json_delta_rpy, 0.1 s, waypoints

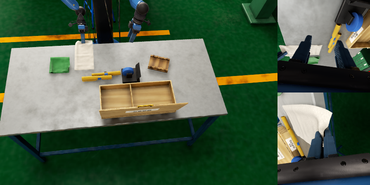R 277 -190 868, 76 -3 -65, -65 2 -76, 8. L 456 143 1071, 24 -34 -91, 97 0 26, 54. Base. Camera 1534 -88 2312, -46 15 -88, 18 98 8

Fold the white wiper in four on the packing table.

{"right": {"position": {"x": 0.6, "y": -0.4, "z": 0.1}, "rotation": {"roll": 0.1, "pitch": 0.1, "yaw": 0.0}, "grip": 0.15}, "left": {"position": {"x": 0.6, "y": -0.5, "z": -0.2}, "rotation": {"roll": 0.1, "pitch": -0.1, "yaw": -0.2}}, "base": {"forward": 0.0, "left": -0.5, "turn_left": 0.0}}
